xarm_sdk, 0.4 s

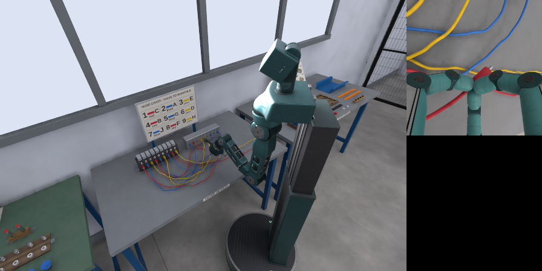R 344 -263 77, -2 -61 -79, -88 -37 30, 3, tips 0 -10 137, 7 4 133, -10 6 137. Base. Camera 143 743 1030, 23 -75 -62, -97 -23 -8
arm.set_servo_cartesian([344.1, -263.4, 77.1, 159.0, -31.8, -55.5])
arm.set_gripper_position(20)
arm.move_thumb(0.0, -9.9, 137.3)
arm.move_index(7.4, 4.3, 132.9)
arm.move_middle(-10.0, 5.8, 137.4)
base.move(0.0, 0.0, 0.0)

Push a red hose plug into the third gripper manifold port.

arm.set_servo_cartesian([393.9, -285.7, 80.3, 158.4, -32.7, -38.3])
arm.set_gripper_position(0)
arm.move_thumb(0.0, -4.3, 133.8)
arm.move_index(8.4, 4.3, 133.9)
arm.move_middle(-4.0, 1.8, 133.4)
base.move(0.1, 0.0, 0.0)
